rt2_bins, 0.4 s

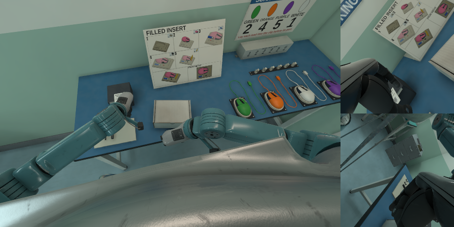R 272 -57 129, 34 2 -94, -6 100 0, 0, tips 21 44 80, 18 48 125, 6 44 74. L 442 86 138, 22 6 -97, -94 26 -20, 26, tips 15 -18 124, 16 -76 125, 6 -43 74. Base. Head -13 62. Camera 92 -14 686, 46 -10 -88, -22 -97 0

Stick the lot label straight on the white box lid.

0 128 128 128 128 128 128 255 128 128 128 128 128 128 128 128 128 151 160 119 97 54 163 247 129 119 127 129 137 127 128 128 127 128 128 128 128 128
